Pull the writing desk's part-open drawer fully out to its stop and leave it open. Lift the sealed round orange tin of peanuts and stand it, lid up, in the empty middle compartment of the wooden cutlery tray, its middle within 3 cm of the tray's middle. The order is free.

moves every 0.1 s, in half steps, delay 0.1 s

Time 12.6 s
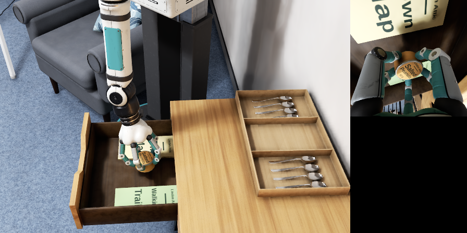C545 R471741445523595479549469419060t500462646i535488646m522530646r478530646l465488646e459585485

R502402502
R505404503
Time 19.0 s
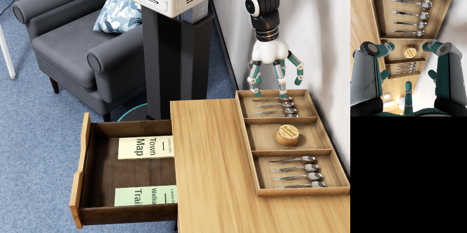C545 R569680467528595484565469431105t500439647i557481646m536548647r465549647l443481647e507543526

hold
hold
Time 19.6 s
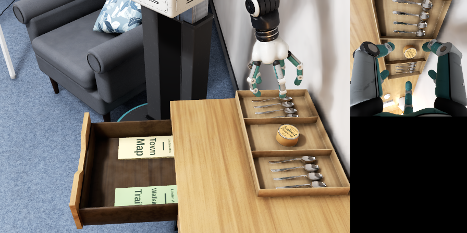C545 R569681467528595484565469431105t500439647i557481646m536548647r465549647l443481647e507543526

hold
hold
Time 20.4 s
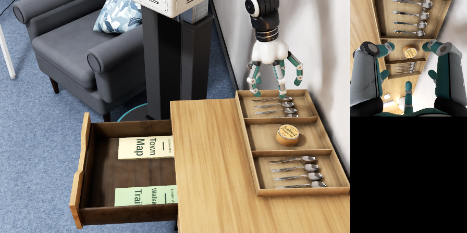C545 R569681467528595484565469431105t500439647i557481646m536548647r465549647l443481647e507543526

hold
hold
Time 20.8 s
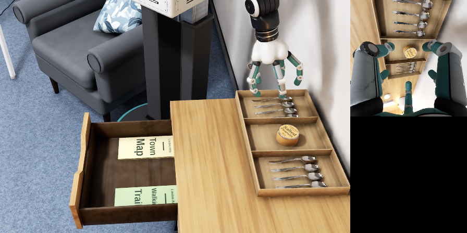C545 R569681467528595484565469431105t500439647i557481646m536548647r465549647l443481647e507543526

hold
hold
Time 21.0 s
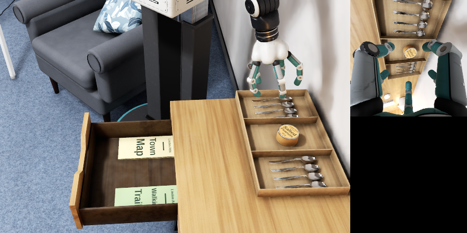C545 R569681467528595484565469431105t500439647i557481646m536548647r465549647l443481647e507543526

done
